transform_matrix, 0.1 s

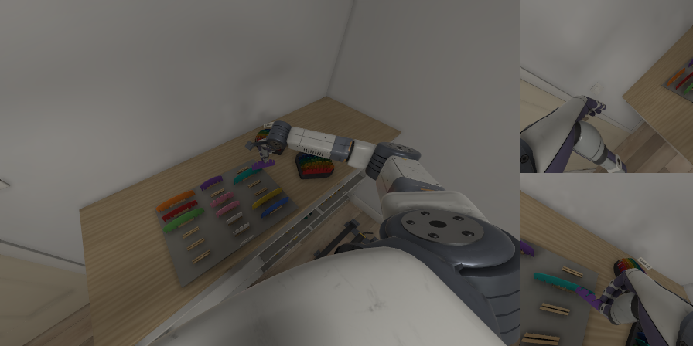R 596 -295 125, -7 -1 -100, 99 -10 -6, 0, tips 16 41 124, 20 53 123, 4 52 124, -10 41 67, -21 38 63. L 357 513 489, 0 0 -100, -100 0 0, 96, tips 15 12 123, 21 -106 124, 4 -106 125, -13 -107 122, -28 -104 102. Base. Head -26 50. Camera 119 -34 687, 57 -28 -77, -44 -90 0
right matrix: 0.097 0.993 -0.066 0.596 0.995 -0.098 -0.011 -0.295 -0.017 -0.065 -0.998 0.125; gripper: 0.000; thumb: 0.016 0.041 0.124; index: 0.020 0.053 0.123; middle: 0.004 0.052 0.124; ring: -0.010 0.041 0.067; little: -0.021 0.038 0.063
left matrix: -0.001 -1.000 0.000 0.357 -1.000 0.001 -0.001 0.513 0.001 0.000 -1.000 0.489; gripper: 0.096; thumb: 0.015 0.012 0.123; index: 0.021 -0.106 0.124; middle: 0.004 -0.106 0.125; ring: -0.013 -0.107 0.122; little: -0.028 -0.104 0.102
base: 0.000 0.000 0.000
head: -0.460 0.879

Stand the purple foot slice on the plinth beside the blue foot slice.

right matrix: 0.161 0.983 -0.091 0.596 0.987 -0.163 -0.014 -0.358 -0.029 -0.087 -0.996 0.125; thumb: 0.017 0.052 0.120; index: 0.020 0.046 0.120; middle: 0.005 0.046 0.121; ring: -0.011 0.040 0.067
left matrix: -0.001 -1.000 0.000 0.357 -1.000 0.001 0.000 0.513 0.000 0.000 -1.000 0.489
head: -0.459 0.879
